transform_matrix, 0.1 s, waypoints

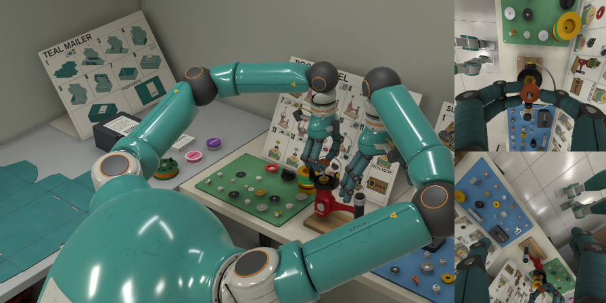R 482 -156 254, 1 0 -100, -90 43 0, 126, tips 0 -75 146, 12 74 147, -12 74 147. L 564 82 165, 0 0 -100, 99 13 0, 22, tips 0 21 129, 12 -19 131, -12 -18 130. Base. Camera -536 -1011 1153, 51 69 -52, 77 -63 -8
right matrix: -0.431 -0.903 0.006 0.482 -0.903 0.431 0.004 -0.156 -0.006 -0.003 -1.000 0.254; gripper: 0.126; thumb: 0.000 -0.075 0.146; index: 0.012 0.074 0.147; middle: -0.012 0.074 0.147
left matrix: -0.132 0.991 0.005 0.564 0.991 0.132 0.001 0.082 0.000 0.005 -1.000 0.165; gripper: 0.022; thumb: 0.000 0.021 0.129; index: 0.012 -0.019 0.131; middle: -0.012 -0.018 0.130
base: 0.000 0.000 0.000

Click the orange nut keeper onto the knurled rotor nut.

right matrix: -0.437 -0.900 0.010 0.482 -0.900 0.437 0.005 -0.156 -0.009 -0.007 -1.000 0.254
left matrix: -0.122 0.993 0.004 0.564 0.993 0.122 0.003 0.082 0.002 0.004 -1.000 0.165; gripper: 0.021; thumb: 0.000 0.022 0.129; index: 0.012 -0.018 0.131; middle: -0.012 -0.017 0.130
